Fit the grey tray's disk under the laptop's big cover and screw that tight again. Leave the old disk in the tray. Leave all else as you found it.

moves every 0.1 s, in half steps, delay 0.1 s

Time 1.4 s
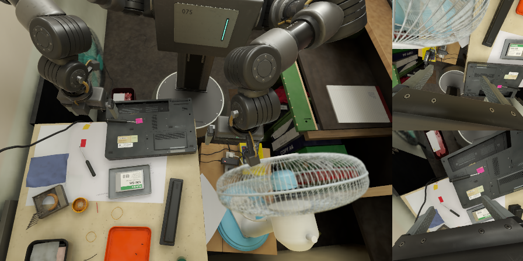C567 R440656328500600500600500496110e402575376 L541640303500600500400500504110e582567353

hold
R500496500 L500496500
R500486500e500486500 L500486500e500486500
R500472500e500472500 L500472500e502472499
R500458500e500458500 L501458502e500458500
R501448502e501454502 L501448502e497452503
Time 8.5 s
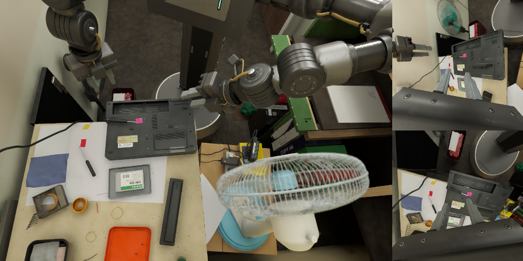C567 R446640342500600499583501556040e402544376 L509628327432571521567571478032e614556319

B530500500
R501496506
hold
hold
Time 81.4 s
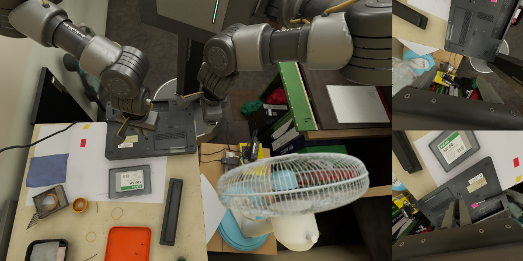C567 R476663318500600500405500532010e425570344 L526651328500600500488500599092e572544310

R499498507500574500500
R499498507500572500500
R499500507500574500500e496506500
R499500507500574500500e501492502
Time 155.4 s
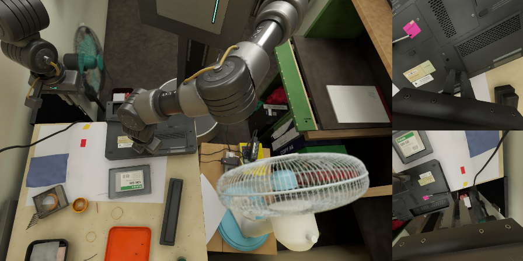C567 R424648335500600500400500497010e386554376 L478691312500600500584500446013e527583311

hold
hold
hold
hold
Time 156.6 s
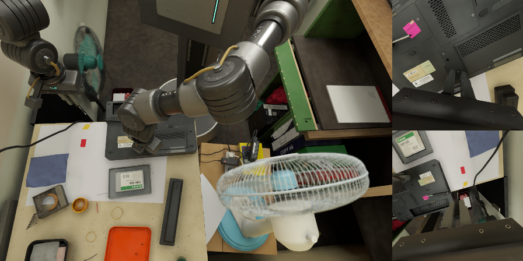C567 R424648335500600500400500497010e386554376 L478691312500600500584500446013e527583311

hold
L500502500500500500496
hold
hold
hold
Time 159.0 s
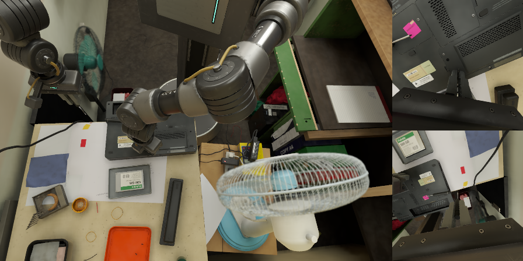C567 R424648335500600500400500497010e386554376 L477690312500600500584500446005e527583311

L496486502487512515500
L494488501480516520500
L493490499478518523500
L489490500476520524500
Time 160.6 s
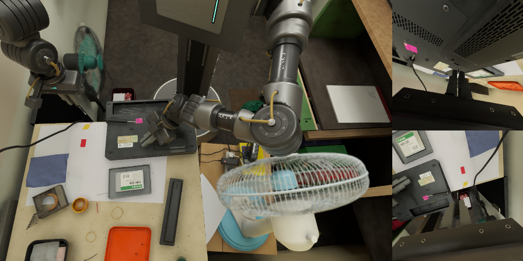C567 R424648335500600500400500497010e386554376 L473685315434566465549503413005e562605299

L502500504483512525500e579612530
L502500499488508521500
L501500493501500502500
hold
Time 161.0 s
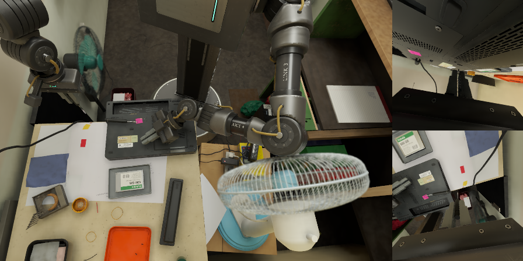C567 R424648335500600500400500497010e386554376 L473685317424554464543501410005e574621302

hold
hold
hold
L502502495
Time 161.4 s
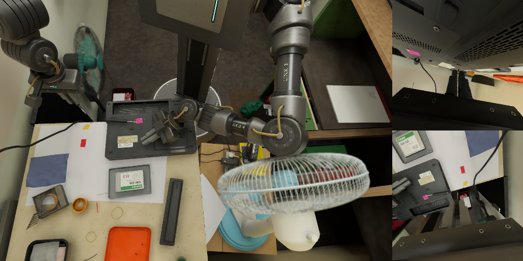C567 R424648335500600500400500497010e386554375 L473685317424554464544501410005e575621302

R502498495 L502504495
R502494495e500494500 Le499500503
R502488495e500488500 L501504497e497498503
R502484495e500482500 Le498496505
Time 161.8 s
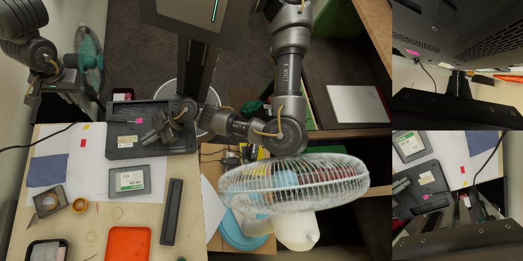C567 R424647335500600500400500497010e386552376 L473685316424554464544501410005e575621302

R502478495e500476500 L499504498500500500500e497496508
R501472497e500470500 L499502498e498494510
R502468499e500466500 Le496492511
R500464500e500462500 Le496490511
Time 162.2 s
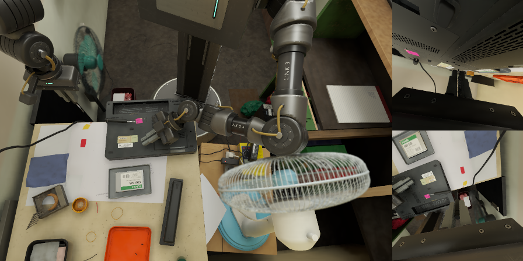C567 R424642335500600500400500497010e386547376 L473686316424554464544501410005e574620303

R500460500e500460500 Le495488513
R500456500e500456500 Le495488513
R500456500e500456500 Le495488513
R500454500e501456502 Le495486513
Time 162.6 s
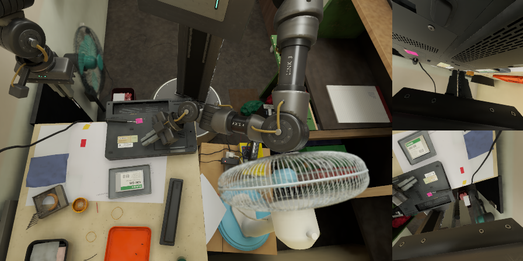C567 R424635335500600500400500497010e386540376 L473686316424554464544501410005e573618305

R500454500e499456503 Le495486513
R500452500e499456503 Le496486515
R500454500e500456500 Le494484516
R500456500e499456498 Le494482516
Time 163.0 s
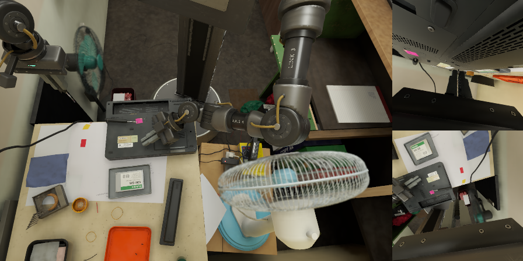C567 R424626335500600500400500497010e386531376 L473686316424554464544501410005e572615308

R501460502e499458498 Le492482517
R500462500e499460498 Le492482517
R500466500e499462498 Le492484517
R500470500e501468497 L500498500e495486513
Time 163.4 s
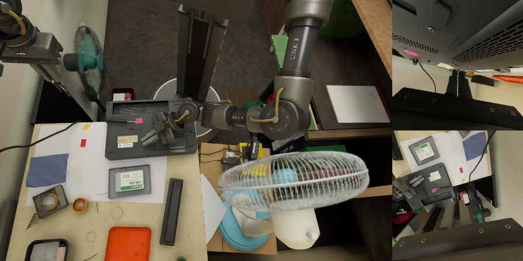C567 R424616335500600500400500497010e386521376 L473686316424554464544501410005e570610312

R501476502e500474500 Le496488511
R500480500e500480500
R500484500
L501498502
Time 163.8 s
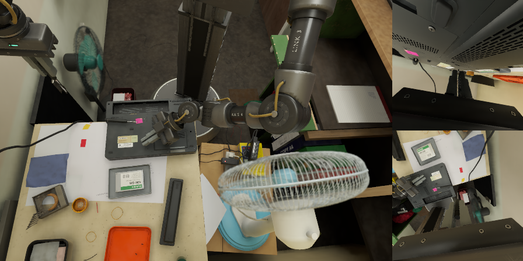C567 R424612335500600500400500497010e386516375 L473686316424554464544501410005e570609314

hold
L500498500
hold
hold
L498500501497498503500
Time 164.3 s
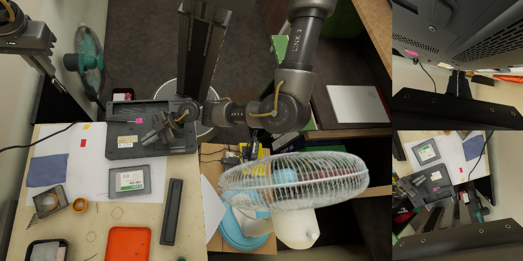C567 R424611335500600500400500497010e386516376 L473686316424554464544501410005e570609314

L497502499495494509500e508528523
L499504498493492510500
L501502497494494507500e512534527
L500502500495496504500
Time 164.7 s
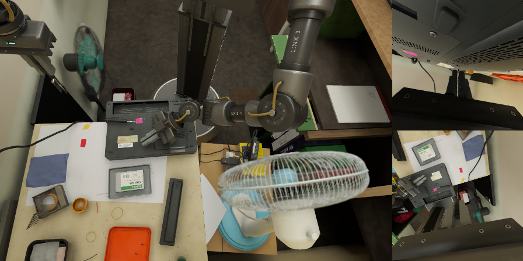C567 R424611335500600500400500497010e386516375 L473686316423549459547501412005e571614318

L500502500497498503500e512520517
hold
hold
hold
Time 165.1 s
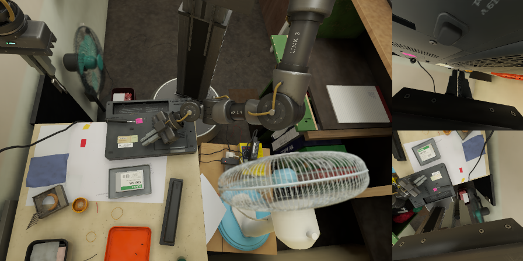C567 R424611335500600500400500497010e386516375 L472686316423547458548500412005e572617320

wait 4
L506500493
L510502489e519506503
L515502484e525508506
L514502487e523508507
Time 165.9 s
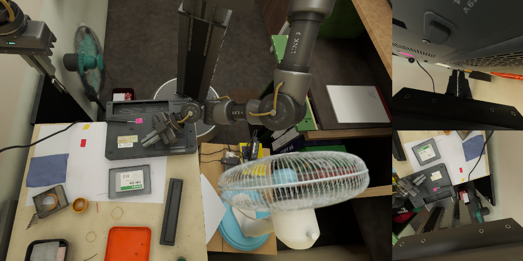C567 R424611335500600500400500497010e386516376 L474687314423547458548500412005e575618321

L511500486
L507502490
L504502494
hold
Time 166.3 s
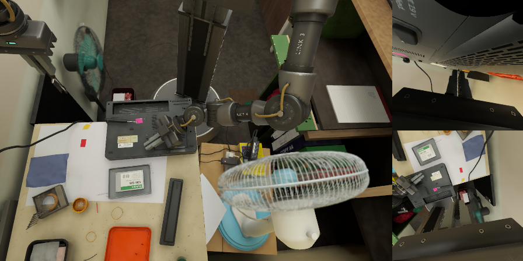C567 R424611335500600500400500497010e386516375 L476687312423547458548500412005e578617321

L502502499
hold
hold
L500500500
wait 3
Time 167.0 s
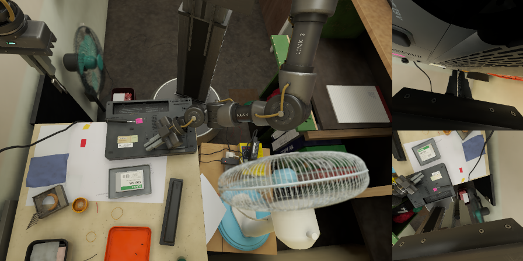C567 R424611335500600500400500497010e386516375 L476688312423547458548500412005e578617321

hold
hold
hold
L500500500
hold
hold
hold
hold
L500502500
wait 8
L500502500
hold
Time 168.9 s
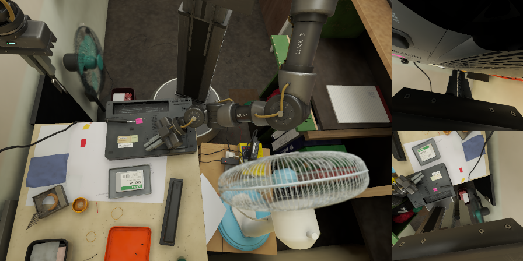C567 R424611335500600500400500497010e386516375 L476688311423547458548500412005e578618321

L500500500
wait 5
L500500500500498500500
hold
hold
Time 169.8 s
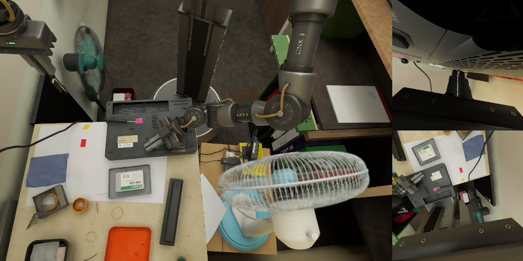C567 R424611335500600500400500497010e386516375 L476688311423547457548500412005e578618321

hold
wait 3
L497500499
hold
hold
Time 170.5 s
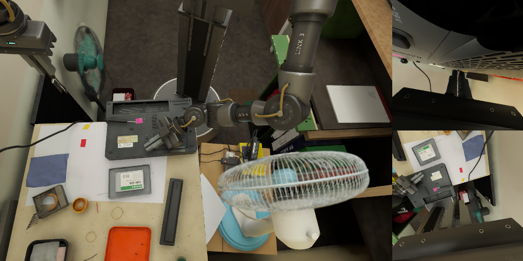C567 R424611335500600500400500497010e386516375 L476688311423547457549500413005e577618321

hold
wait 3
L499502498
hold
hold
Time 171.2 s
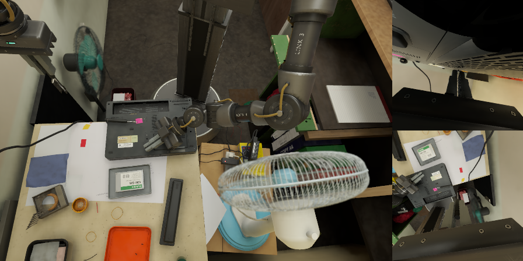C567 R424611335500600500400500497010e386516375 L476688311423547457549500413005e577618321

hold
hold
hold
hold
hold
hold
hold
L500500500
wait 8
L498502501
hold
hold
hold
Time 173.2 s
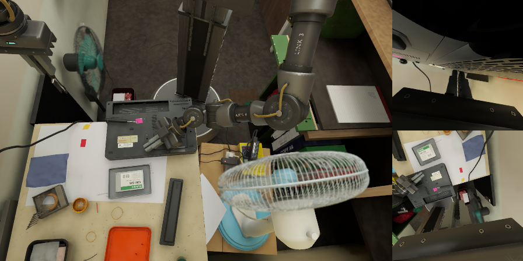C567 R424611335500600500400500497010e386516375 L475688311423547457549500413005e577618322

hold
hold
L501500497
hold
hold
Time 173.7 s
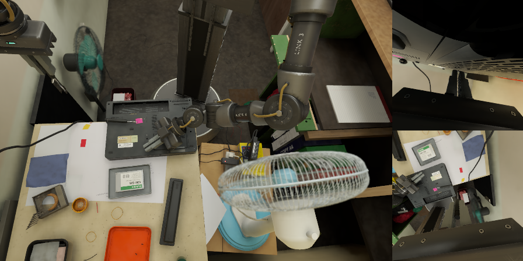C567 R424611335500600500400500497010e386516375 L475688311423547457549500413005e577618321

hold
L499500503
hold
hold
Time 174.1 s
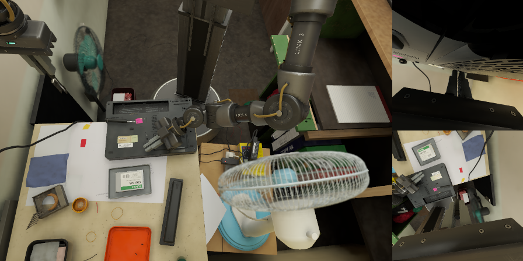C567 R424611335500600500400500497010e386516375 L475688311423547457549500413005e577618321

hold
hold
hold
hold
L502500499
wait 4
L500502500
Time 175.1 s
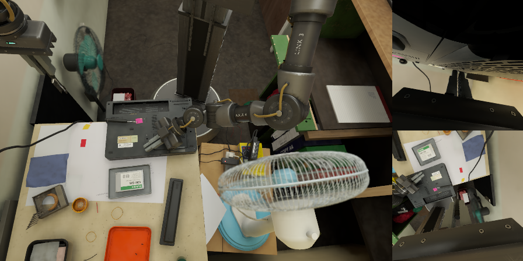C567 R424611335500600500400500497010e386516375 L475688311423547457549500413005e577618322

hold
hold
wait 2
L500500500500500500504
hold
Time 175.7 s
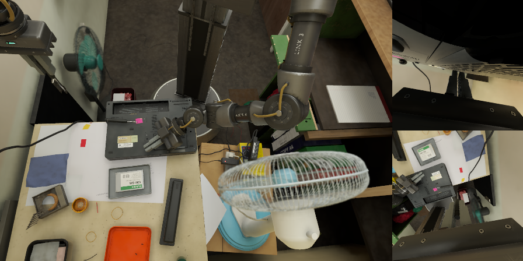C567 R424611335500600500400500497010e386516375 L475689311423547457549500413005e577618322

L500500500500500500505
hold
L501500502500500500505
hold
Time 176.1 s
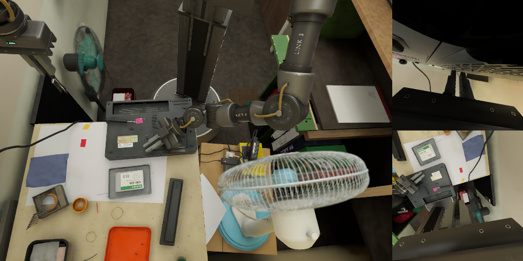C567 R424611335500600500400500497010e386516375 L475689311423547457549500413014e577618322

hold
hold
L500498500
L500492500
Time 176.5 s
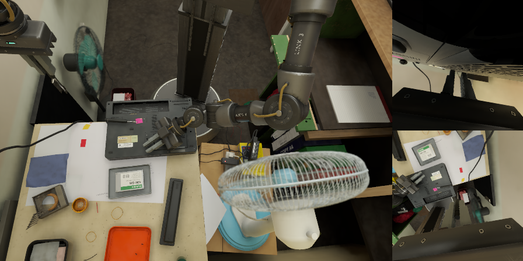C567 R424611335500600500400500497010e386516375 L476689311423547457549500413014e577618322

L503486501500500500504
L508484503
L518484510500500500515
L529486515
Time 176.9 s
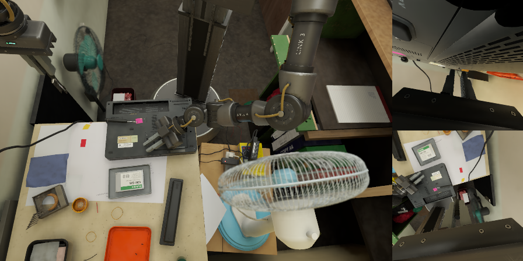C567 R424611335500600500400500497010e386516375 L476686312423547457549500413018e578617321

L535486519498500501508
L532488518
L526490514501500502503
L516492510
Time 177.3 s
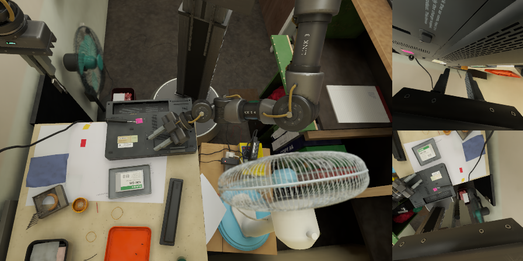C567 R424611335500600500400500497010e386516375 L482684315423547457549499413037e584617321

L509496505
hold
hold
hold
hold
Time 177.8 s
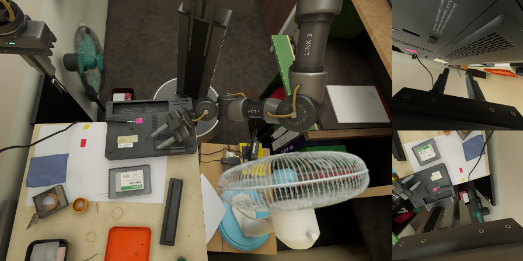C567 R424611335500600500400500497010e386516375 L485683316423547457549500413040e586616321

L501500502
hold
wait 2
R510506493500500496500 L502490504522492486506
R519512489502498490500 L503480507544484471512e486426440
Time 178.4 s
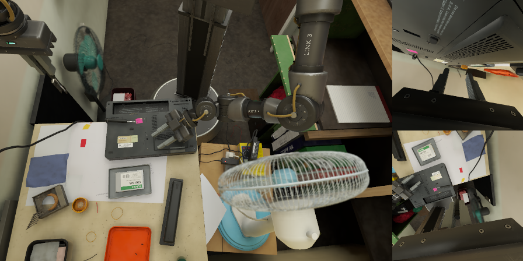C567 R424611335500600500400500497010e386516375 L485683317423548457549501413040e586617321

R520514486501498488500 L505472506548482465500e470404428
R517512488500498489500 L507478506538482467500e462418445
R516510491500500489500 L507478506535482471506e459440464
R518510492500500489500 L508476507534480469500e439444468
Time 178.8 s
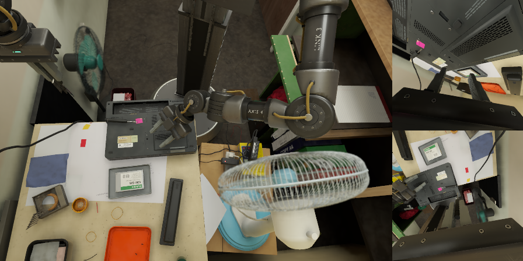C567 R428614332507600501400507495010e386519374 L485678318441573467561514422058e582602310

R520510491500498489500 L511476506533476467500e418444474
R519512489502498490500 L511474504534472463506e402444478
R520514486501498488500 L511472504534466463500e398448489
R524516485501498487500 L511466504533458461506
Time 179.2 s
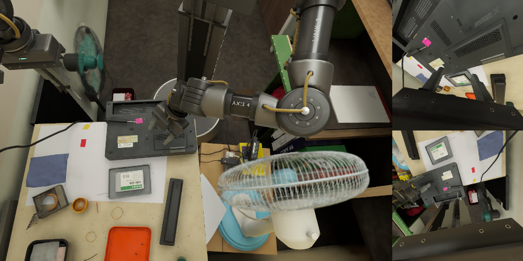C567 R432616330514599502401514495010e385522373 L487673320462590478576517437064e569592305

R526514484500498485500 L511464506532450464500e407442498
R526514484500498485500 L510464507528446470503e418428498
R527514486501498487500 L507464506524442476500e429414497
R526514484501498487500 L503466503520440482500e445418499
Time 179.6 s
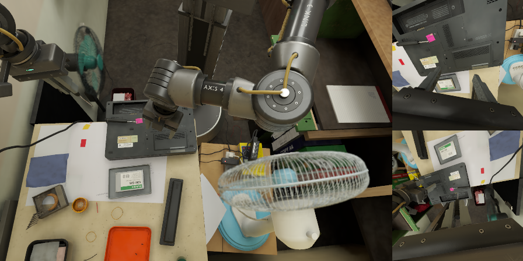C567 R437619327524597503403524493010e385527371 L489667321488599490595509470073e551581304

R526514484502498486500 L501466502517436488500e461432500
R526516484502498484500 L501468502513434490505e472448502
R527516486500500485500 L500468500510432493500e485464500
R527514486500500485500 L498468501507430497503e491466500
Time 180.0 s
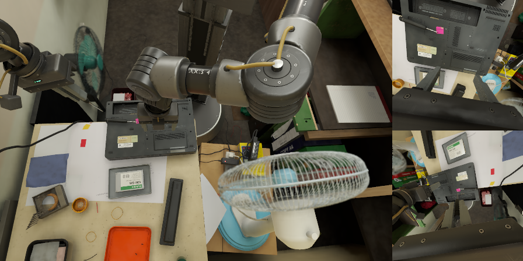C567 R443623323535594504407535492010e385533368 L489659321499600499598501521078e542565304

R524514485501498487500 L497470499502428499500e493470499
R526514484501498487500 L496470500500426500500e496472500
R527516486501498487500 L496472500502426499500e494468501
R526512484501498487500 L497470497502426499505e494462501
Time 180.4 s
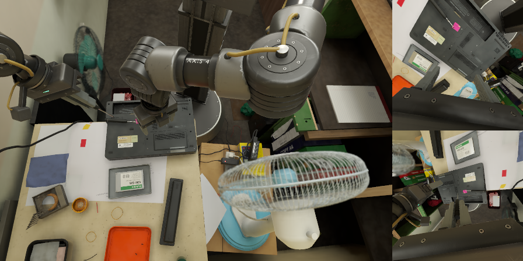C567 R448625321543590505410543492010e386537367 L488654321499600500579501561081e541561304

R523516487501498487500 L497474497500426500500e497480499
R522510486501500487500 L495470498500426500503e499480498
R518510487500500489500 L496470500500426500500e498478501
R517510490500498489500 L497470499500428500500e496464502
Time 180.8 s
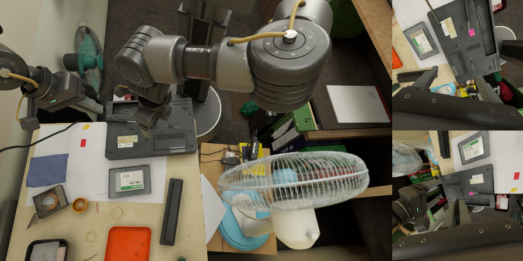C567 R453628317551586506415552491010e387543364 L487647320500600500533500595089e540554304

R514508492499498492500 L497474499500434500500e498470501
R515508493499500494500 L497478499502442499503e498472501
R511506495499500494500 L497484499502458499500e498480501
R508504494500500496500 L497490499500474500500
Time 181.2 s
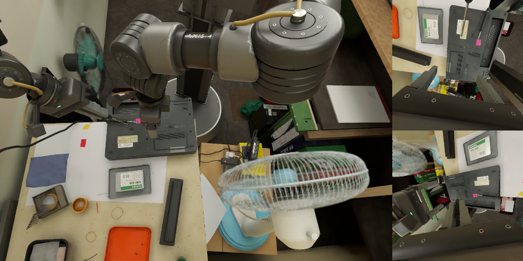C567 R455629316555583507417555490010e388545363 L487643320500600500495500600092e540549304

L500496500
R504500498501500497500
L500500500500500500500
L500500500
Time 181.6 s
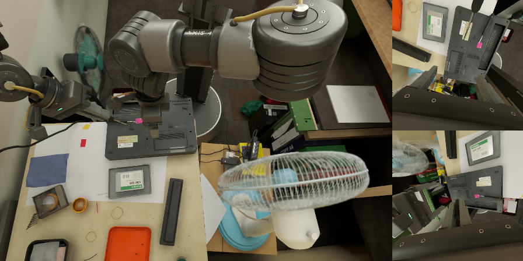C567 R456630315557582507419557491010e388546363 L487642320500600500488500599092e540548304

hold
hold
R502504499e500504500 L500502500e500504500
R502512499e500514500 L500512500e500512500
R500526500e500526500 L500524500e500526500
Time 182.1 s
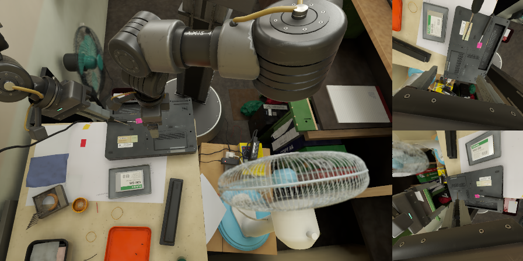C567 R456630315557582507419558491010e388547363 L487642320500600500488500599092e540548304

R500538500e500536500 L500538500e500538500
R500550500e502548499 L500550500e500548500
R500558500e502554499 L500558500e500556500
R500554500e500554500 L500554500e500554500
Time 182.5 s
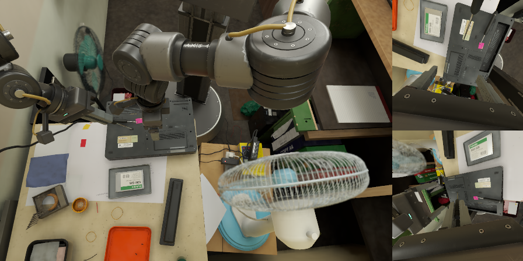C567 R456639315557582507419558491010e388557362 L487651320500600500488500599092e539558304

R500550500e500550500 L500550500e500550500
R501546502e500548500 L501546502e500546500
R501542502e500542500 L501542502e500542500
R500540500e500540500 L500540500e500540500
